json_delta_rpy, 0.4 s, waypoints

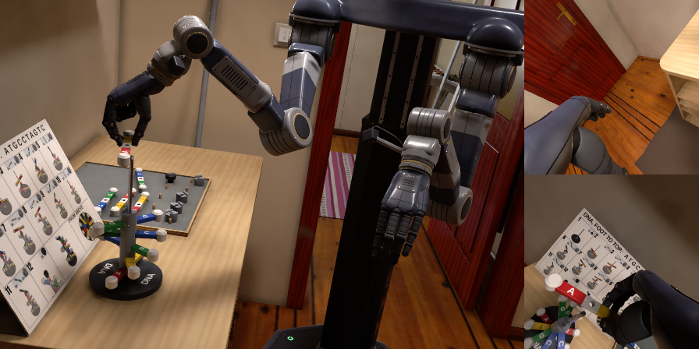R 577 -392 1054, 0 0 -100, 52 -85 0, 10, tips 15 33 124, 24 58 125, 6 58 125, -10 43 56, -22 42 51. L 472 126 951, 0 0 -100, -100 0 0, 96, tips 15 12 123, 21 -106 124, 4 -106 125, -13 -107 122, -28 -104 102. Base. Camera 1460 254 1417, -87 -35 -35, -41 90 12

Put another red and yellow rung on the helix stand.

{"right": {"position": {"x": -4.7, "y": 6.9, "z": -3.7}, "rotation": {"roll": 0.7, "pitch": -2.8, "yaw": 0.0}, "grip": 0.00, "thumb": {"thumb_x": 2.0, "thumb_y": 24.2, "thumb_z": -9.3}, "index": {"index_x": -2.2, "index_y": -11.7, "index_z": -4.1}, "middle": {"middle_x": -0.5, "middle_y": -11.9, "middle_z": -5.9}, "ring": {"ring_x": -0.1, "ring_y": 0.2, "ring_z": -0.2}, "little": {"little_x": 0.4, "little_y": 0.1, "little_z": 0.1}}, "left": {"position": {"x": 0.1, "y": 0.0, "z": 0.0}, "rotation": {"roll": 0.0, "pitch": -0.1, "yaw": 0.0}}}
